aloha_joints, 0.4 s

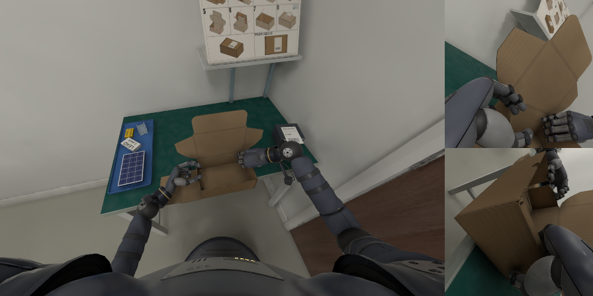R joints 15 28 -23 106 64 -70 -85, 491 -112 784, 49 14 -86, -22 97 3, 4, tips 15 38 122, 21 57 123, 4 57 125, -12 58 121, -27 91 109. L joints -21 12 -2 107 114 -37 -27, 419 97 836, 22 -97 -8, -95 -20 -24, 28, tips 16 -27 124, 24 -68 126, 7 -71 126, -10 -40 64, -21 -40 58. Torso joints 663. Base. Head 0 52. Camera 125 -1 1368, 62 0 -79, 0 -100 0
[-0.366, 0.203, -0.030, 1.873, 1.989, -0.649, -0.478, 0.29, 0.016, -0.027, 0.124, 0.024, -0.068, 0.126, 0.007, -0.071, 0.126, -0.010, -0.040, 0.064, -0.021, -0.040, 0.058, 0.254, 0.485, -0.395, 1.849, 1.118, -1.225, -1.491, 0.04, 0.015, 0.038, 0.122, 0.021, 0.057, 0.123, 0.004, 0.057, 0.125, -0.012, 0.058, 0.121, -0.027, 0.091, 0.109, 0.663, 0.000, 0.000, 0.000, 0.000, 0.908]

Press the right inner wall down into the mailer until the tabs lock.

[-0.367, 0.203, -0.032, 1.870, 1.989, -0.649, -0.476, 0.29, 0.016, -0.026, 0.124, 0.024, -0.068, 0.126, 0.006, -0.068, 0.125, -0.010, -0.040, 0.065, -0.021, -0.040, 0.058, 0.234, 0.472, -0.416, 1.877, 1.054, -1.193, -1.472, 0.12, 0.015, 0.034, 0.122, 0.021, 0.060, 0.124, 0.005, 0.060, 0.125, -0.012, 0.059, 0.121, -0.026, 0.089, 0.109, 0.663, 0.000, 0.000, 0.001, 0.001, 0.905]
